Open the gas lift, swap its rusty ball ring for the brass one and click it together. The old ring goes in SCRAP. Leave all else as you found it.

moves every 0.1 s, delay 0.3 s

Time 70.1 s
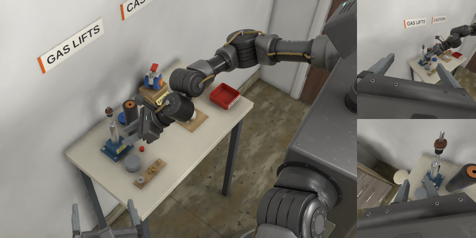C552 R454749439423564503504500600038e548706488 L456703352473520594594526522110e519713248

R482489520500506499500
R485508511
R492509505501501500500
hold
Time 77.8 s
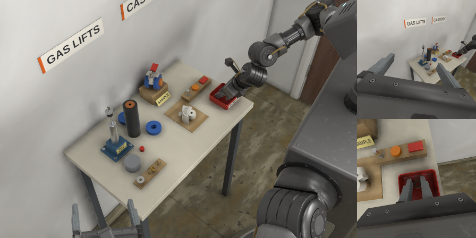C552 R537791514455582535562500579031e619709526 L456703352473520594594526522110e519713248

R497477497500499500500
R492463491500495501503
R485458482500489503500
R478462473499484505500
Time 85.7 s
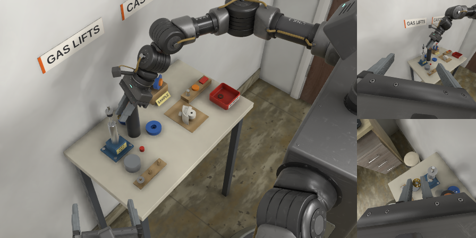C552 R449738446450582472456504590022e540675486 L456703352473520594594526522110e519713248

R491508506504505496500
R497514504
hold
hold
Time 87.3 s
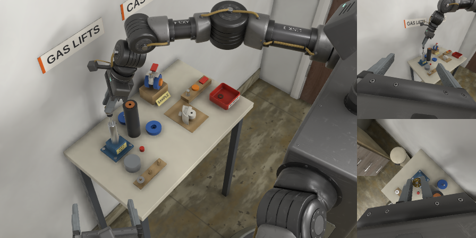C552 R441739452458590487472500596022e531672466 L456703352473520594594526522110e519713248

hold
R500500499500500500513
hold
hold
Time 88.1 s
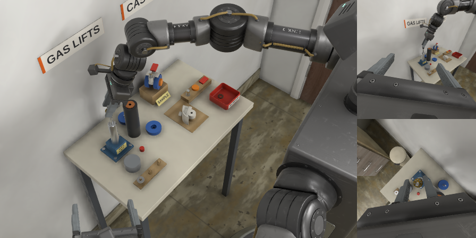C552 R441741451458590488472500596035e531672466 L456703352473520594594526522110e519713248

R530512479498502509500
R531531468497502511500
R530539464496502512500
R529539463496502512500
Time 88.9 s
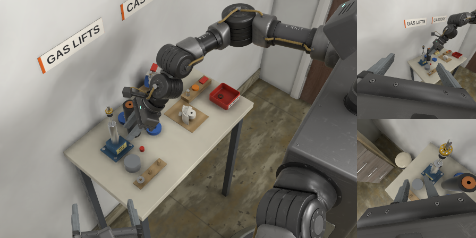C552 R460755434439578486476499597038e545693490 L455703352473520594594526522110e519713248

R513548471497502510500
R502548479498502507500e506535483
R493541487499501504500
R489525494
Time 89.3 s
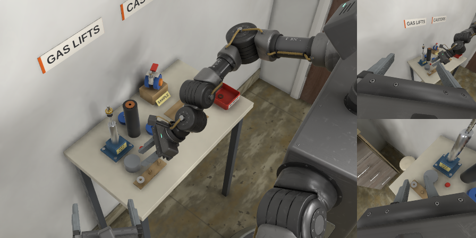C552 R469772421428567485479500598038e551711489 L456703352473520594594526522110e519713248

R494513497
hold
hold
R498505500
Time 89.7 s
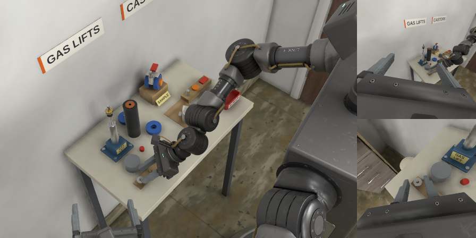C552 R467784418425565485480500598038e550718483 L455703352473520594594526522110e519713248

R495510500
R493513499
R494510499
R497507499
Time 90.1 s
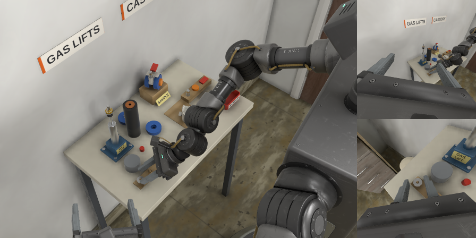C552 R466786417425565485480500598038e550719482 L456703352473520594594526522110e519713248

hold
R500500500
R500499500500500500462
hold
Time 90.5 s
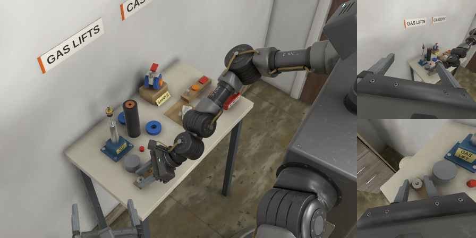C552 R464789417425565485480500598038e550720480 L456703352473520594594526522110e519713248

hold
hold
hold
hold
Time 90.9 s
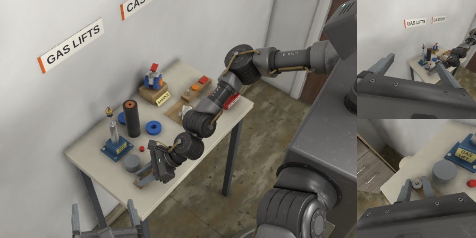C552 R464789417425565485480500598024e550720480 L456703352473520594594526522110e519713248

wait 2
R500497500
R500493500
R500490501
R500489501
R500483501
R499475501
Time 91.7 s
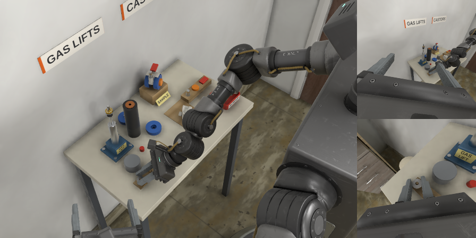C552 R464787417425565485480500598024e549719480 L456703352473520594594526522110e519713248

R497462505
R494452509500501500500
R490447516
R486449521500502500500
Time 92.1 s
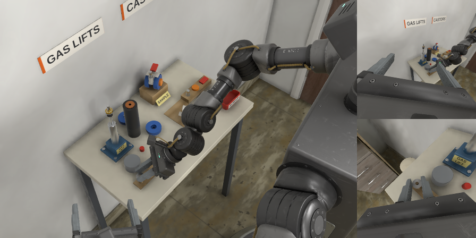C552 R464779417425565485480500598024e549715483 L456703352473520594594526522110e519713248

R482452528500502500500
R480456531500503500500
R478458534500503500500
R477458535500503500500
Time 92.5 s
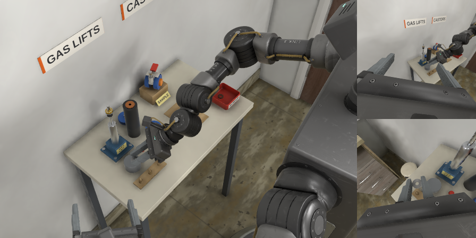C552 R460760424425564486482500598024e547703489 L456703352473520594594526522110e519713248

R476458536500503500500
R477460535500503500500
R477461535500504500500
R479466533
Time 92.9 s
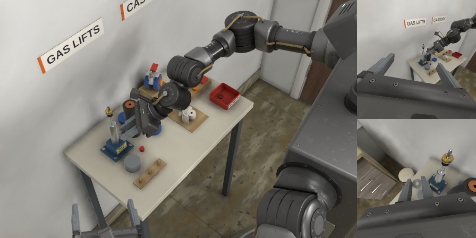C552 R451744437424564489486500599024e546692492 L456703352473520594594526522110e519713248

R485486524500502500500
R491507515
R497514505
R499507502
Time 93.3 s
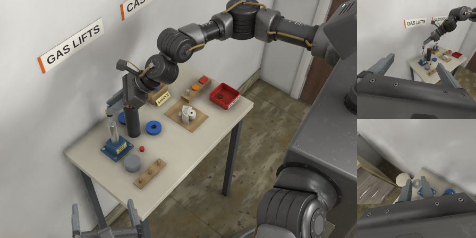C552 R443730450424564492490500599024e545683494 L456703352473520594594526522110e519713248

hold
hold
hold
R500506500
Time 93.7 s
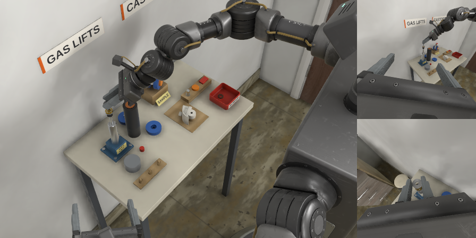C552 R441733452424565492490500600024e546686493 L455703352473520594594526522110e519713248

R500513500
R500517500
R500516500
R500510500
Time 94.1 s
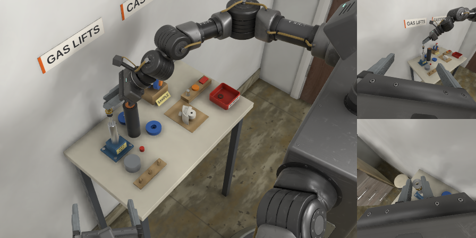C552 R441734452424565492490500600024e546687493 L456703352473520594594526522110e519713248

hold
hold
hold
R500500500500500500514
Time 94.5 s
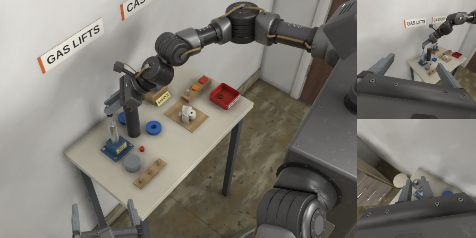C552 R441740452424565492490500600024e546690493 L456703352473520594594526522110e519713248

hold
hold
hold
R501499500
hold
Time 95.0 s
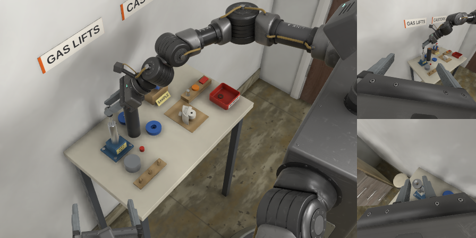C552 R441740452424565492490500600038e546690493 L456703352473520594594526522110e519713248

R506497503500501500532
R517495507500503500500
R528497517500506501500
R537505528500510502500
R539516535500512503500
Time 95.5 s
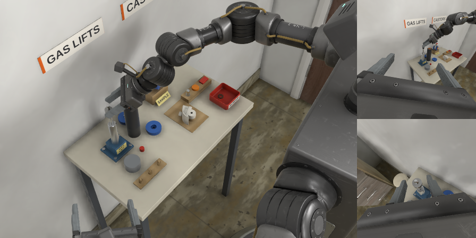C552 R443739453424565493492500600066e547689495 L455703352473520594594526522110e519713248

R537523537500513503500
R526526530500511502500
R509526519500507501500e512513506
R497520507
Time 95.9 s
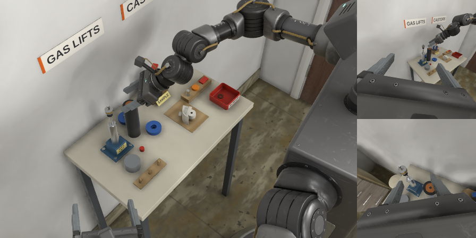C552 R457743465422562505506500600070e559694506 L456703352473520594594526522110e519713248

R495512502
hold
hold
hold
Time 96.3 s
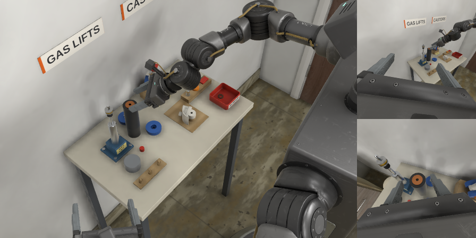C552 R459751470421561509512500599070e562698507 L455703352473520594594526522110e519713248

R495510500
R488521501
R484530502
R484529503
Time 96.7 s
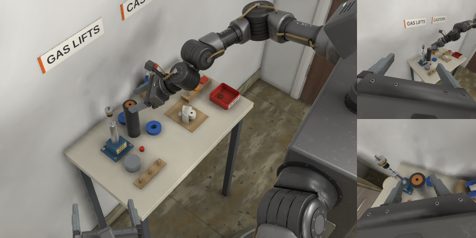C552 R459752470421561509512500599070e561699507 L456703352473520594594526522110e519713248

R487525502
R489521502
R493512501
hold
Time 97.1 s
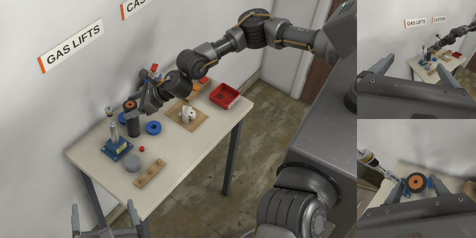C552 R453763471422561509512500599070e559704502 L456703352473520594594526522110e519713248

hold
R501500500500500500460
R501500500500500500460
R500500500500500500460
hold
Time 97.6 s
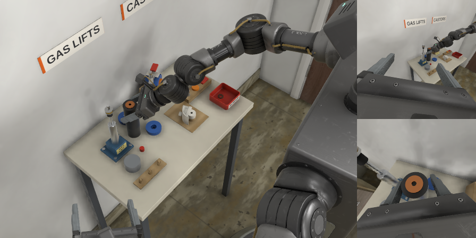C552 R451766471421561509512500599070e558706500 L456703352473520594594526522110e519713248

R500500500500500500460
R500500500500500500490
R500500500500500500490
R500500500500500500490
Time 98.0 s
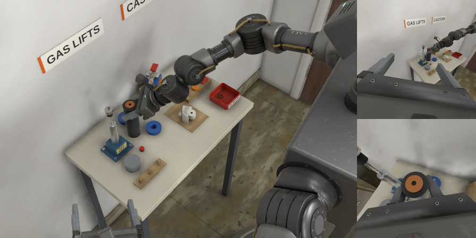C552 R451766471421561509512500599049e558706500 L456703352473520594594526522110e519713248

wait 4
R500495500
R500490500
R500479500
R500470500
R500455500
R501446500
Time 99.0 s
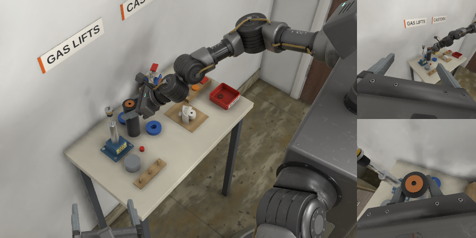C552 R451763471422561509512500599049e558704501 L455703352473520594594526522110e519713248

R500439500
R500439499
R499438499
R498438497
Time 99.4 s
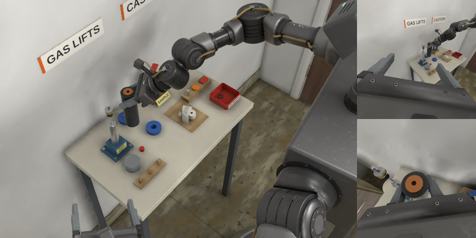C552 R451745471422561509512500599049e557695504 L456703352473520594594526522110e519713248

R494440491
R489442485500499500500
R483447477500498500500
R478453471500497500500
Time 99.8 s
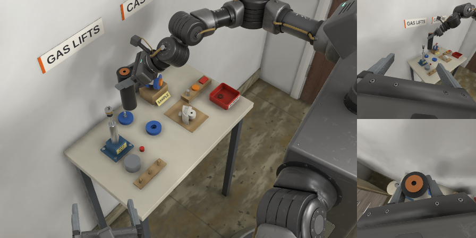C552 R450722470422561509512500599049e553681503 L456703352473520594594526522110e519713248

R473462464500497501500
R472473463500497501500
R481495473
R492513488
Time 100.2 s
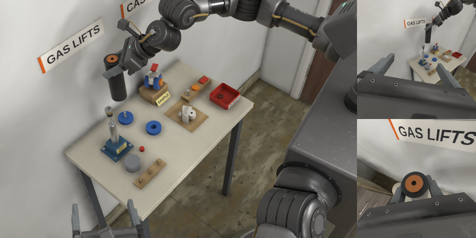C552 R442703459421562507508500600049e545669493 L456703352473520594594526522110e519713248

R500517500
hold
hold
hold
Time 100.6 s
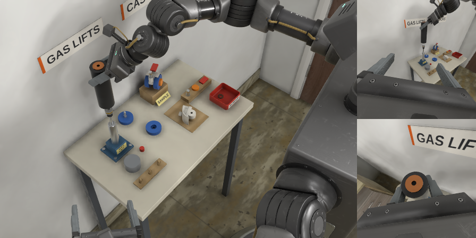C552 R437705452421561506507500600049e541670487 L455704352473520594594526522110e519713248

hold
hold
R501510501
R501521501
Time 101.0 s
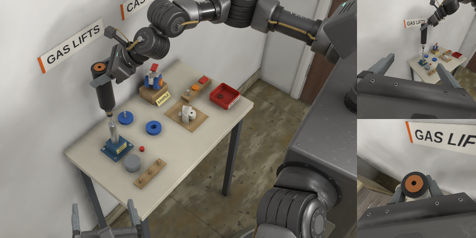C552 R437705452421561505507500600049e541670487 L455703352473520594594526522110e519713248

R501531500
R500532499
R500539499
R501544500
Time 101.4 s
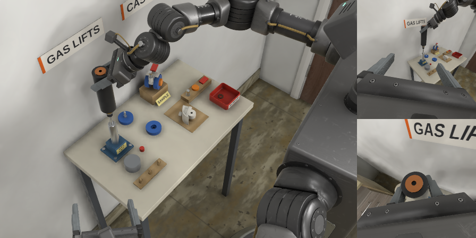C552 R437712453421561505507500600049e541674488 L456703352473520594594526522110e519713248

R501548501
R501548500
R501544500
R501539499
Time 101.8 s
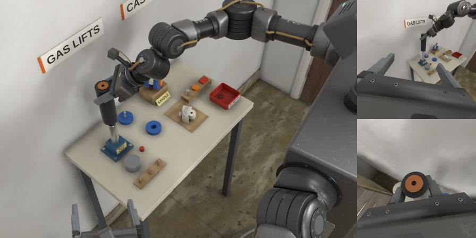C552 R437729453421561505507500600049e542684488 L456703352473520594594526522110e519713248

R502530500
R501520500
R501513500
R501512500
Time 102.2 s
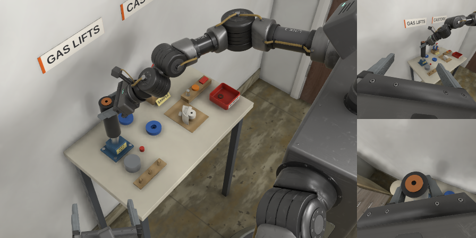C552 R437745453421561505507500600049e543694487 L455703352473520594594526522110e519713248

R500508499
hold
hold
R500500500500500499521
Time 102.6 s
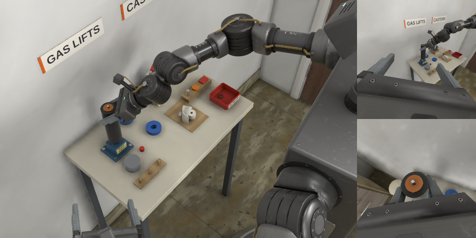C552 R437749453421561505507500600049e544696487 L455703352473520594594526522110e519713248

hold
hold
hold
R503499500
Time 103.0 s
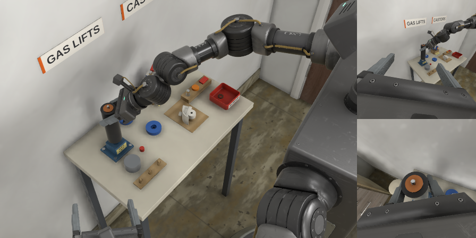C552 R437749452421561505507500600068e543696486 L456703352473520594594526522110e519713248

R512493500
R524487499500500500461
R538486497500501500500e516494526
R549493496500502499500
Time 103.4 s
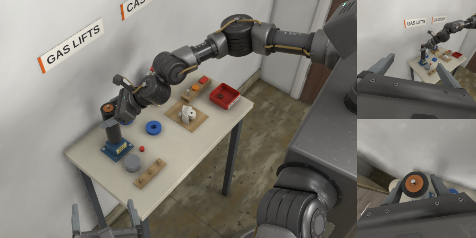C552 R438749452421562505507500600070e544696488 L455703352473520594594526522110e519713248

R552508495500503499500
R549524495500504498500
R542539495500505498500
R536547496499505498500
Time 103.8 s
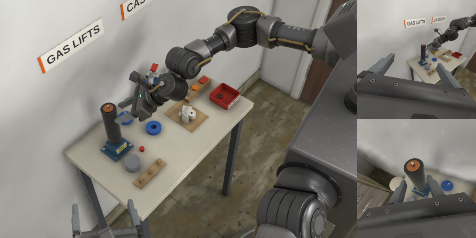C552 R455746451422562507509500600039e550696497 L456703352473520594594526522110e519713248

R526552497499505498500
R516554499500504498500
R504556501500503499500
R494553502
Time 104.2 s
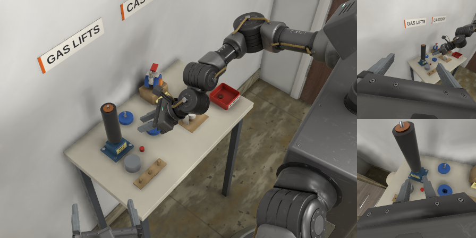C552 R469762449424564511515501599031e556706499 L456703352473520594594526522110e519713248

R489544503500501500500
R488531502
R492516502
hold
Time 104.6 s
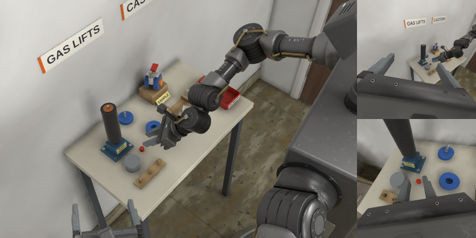C552 R468782450425564514518500598031e556713494 L456703352473520594594526522110e519713248

hold
R500500500
R500500500
R498503500
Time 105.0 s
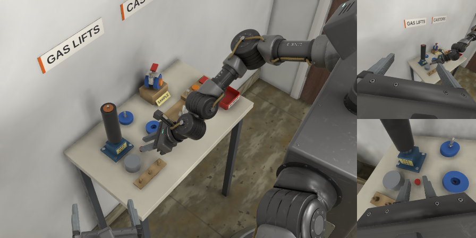C552 R466786451425564514518500598031e555715492 L456703352473520594594526522110e519713248

R496508500
R494513501
R493514502
R494510501
hold
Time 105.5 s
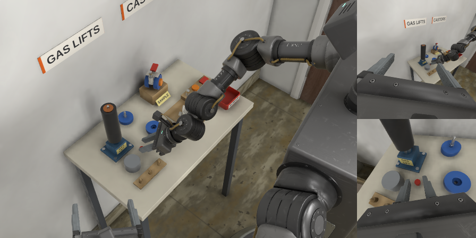C552 R465789451425564514518500598031e554716490 L456703352473520594594526522110e519713248

hold
hold
R500500501500500500469
hold
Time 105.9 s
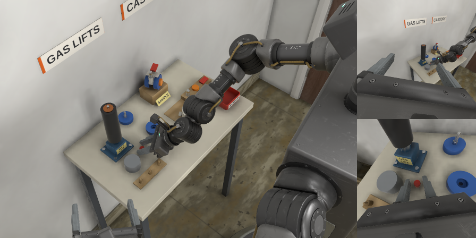C552 R463792451425564514518500598031e554717488 L456703352473520594594526522110e519713248

hold
hold
hold
hold
hold
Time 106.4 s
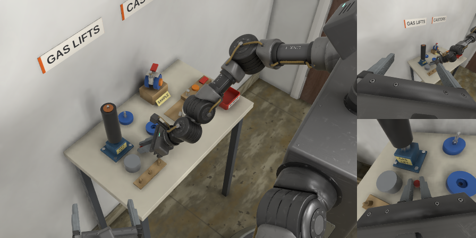C552 R463792451425564514518500598017e554717489 L456703352473520594594526522110e519713248

hold
R500496500
R500490500
R500479500
R501470500e499485510
R500455500e499480513
R500444500e499477514
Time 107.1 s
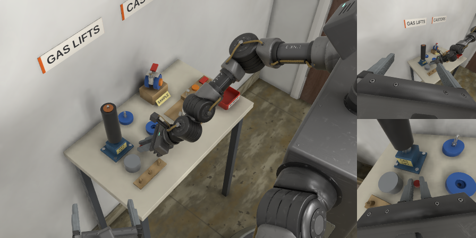C552 R463788451425564514518500598017e554715490 L456703352473520594594526522110e519713248

R499437500
R500437501
R497436500
R493437501
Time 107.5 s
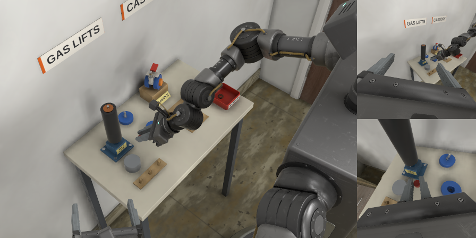C552 R463769451425564514518500598017e554707495 L456703352473520594594526522110e519713248

R483441501500498499500
R472445502500497499500
R460455503500496500500
R453465503500495500500
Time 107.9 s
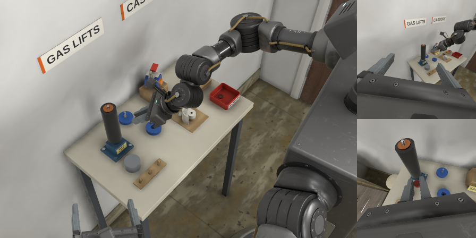C552 R461745451425564513517500598017e550698495 L456703352473520594594526522110e519713248

R459483503500495500500
R471496502500496501500
R486503501
R495502501
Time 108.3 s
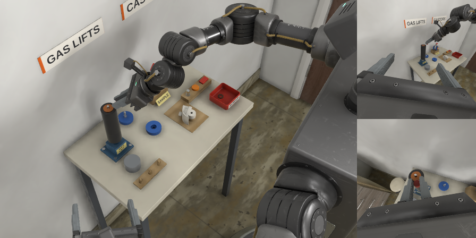C552 R445731452425565509511500599017e543687490 L456703352473520594594526522110e519713248

hold
hold
hold
hold
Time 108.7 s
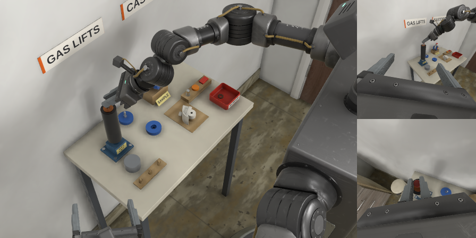C552 R441732452424564507510500600017e542687488 L456703352473520594594526522110e519713248

R501507500
R501512500
R501516500
R500513501
R500513500
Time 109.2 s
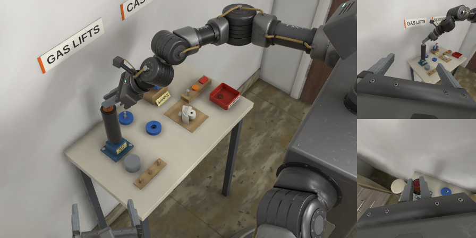C552 R441733452424564507510500600017e543689488 L456703352473520594594526522110e519713248

R500517500
R500518500
R500517500
hold
